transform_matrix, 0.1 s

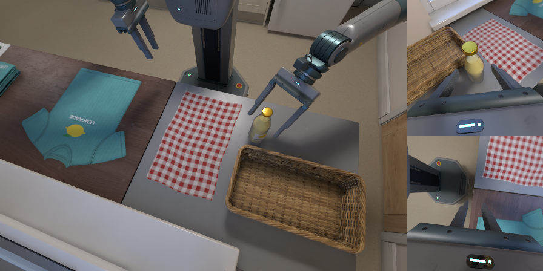R 364 -81 932, 0 14 -99, 100 0 0, 40. L 502 378 869, 61 -36 -71, -51 -86 1, 100. Base. Camera 818 319 1437, -34 -19 -92, -32 94 -7
right matrix: 0.003 1.000 -0.001 0.364 0.990 -0.003 0.142 -0.081 0.142 -0.002 -0.990 0.932; gripper: 0.040
left matrix: 0.609 -0.511 0.607 0.502 -0.357 -0.860 -0.365 0.378 0.708 0.005 -0.706 0.869; gripper: 0.100
base: 0.000 0.000 0.000

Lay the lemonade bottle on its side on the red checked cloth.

right matrix: 0.003 1.000 -0.001 0.363 0.990 -0.003 0.142 -0.081 0.142 -0.002 -0.990 0.932
left matrix: 0.608 -0.509 0.610 0.520 -0.356 -0.861 -0.364 0.367 0.710 0.004 -0.704 0.848
